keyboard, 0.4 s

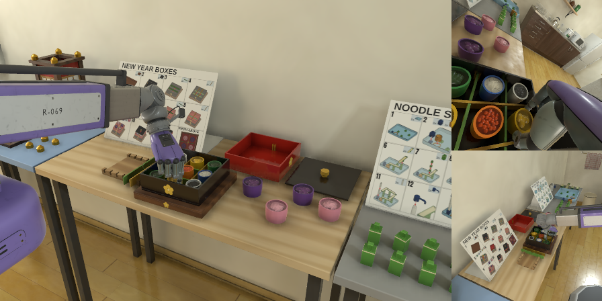R -142 549 912, -1 100 2, 52 2 -86, 21, tips 14 17 122, 15 71 123, 6 34 81, -8 30 74, -17 31 65. Base. Camera 619, 0 45 89, 100 0 0

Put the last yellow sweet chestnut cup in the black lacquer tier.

> a1 r6 w3 e1 z6 thumb 0 -5 0 index 0 6 0
